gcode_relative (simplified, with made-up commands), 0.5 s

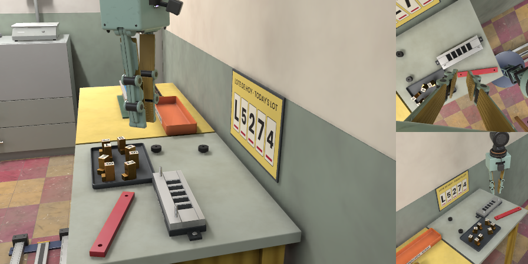R 444 -421 206, -2 -1 -100, -80 60 2, 28. Camera -301 -327 443, 90 -25 -35, -27 -96 0

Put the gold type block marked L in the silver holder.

G91 G1 X104.7 Y28.1 Z-47.2 A0.1 B0.4 C17.0 S27.9
